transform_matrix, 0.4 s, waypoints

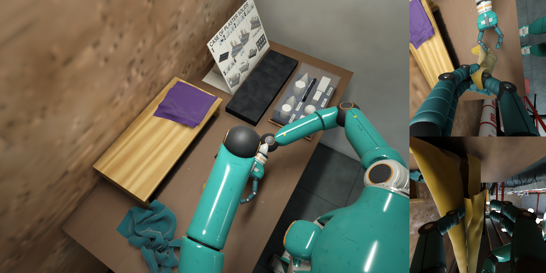R 396 -55 132, 3 96 -29, -100 2 -5, 43, tips 0 -31 145, 12 30 146, -12 29 146. L 422 -23 409, 17 -14 -97, -92 32 -21, 0, tips 0 0 143, 12 -4 147, -12 -4 148. Base. Camera 278 268 1121, 31 -41 -86, -83 -55 -4
right matrix: 0.037 -0.999 0.034 0.396 -0.294 0.022 0.956 -0.055 -0.955 -0.045 -0.292 0.132; gripper: 0.043; thumb: 0.000 -0.031 0.145; index: 0.012 0.030 0.146; middle: -0.012 0.029 0.146
left matrix: -0.341 -0.924 0.173 0.422 -0.937 0.319 -0.143 -0.023 0.076 -0.211 -0.975 0.409; gripper: 0.000; thumb: 0.000 0.000 0.143; index: 0.012 -0.004 0.147; middle: -0.012 -0.004 0.148
base: 0.000 0.000 0.000

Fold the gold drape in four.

right matrix: 0.037 -0.999 0.034 0.397 -0.298 0.022 0.954 -0.051 -0.954 -0.045 -0.297 0.132; gripper: 0.044; thumb: 0.000 -0.032 0.145; index: 0.012 0.030 0.147; middle: -0.012 0.030 0.146
left matrix: -0.342 -0.923 0.173 0.422 -0.936 0.321 -0.142 -0.023 0.076 -0.211 -0.975 0.409; thumb: 0.000 -0.020 0.131; index: 0.012 0.016 0.136; middle: -0.012 0.018 0.136
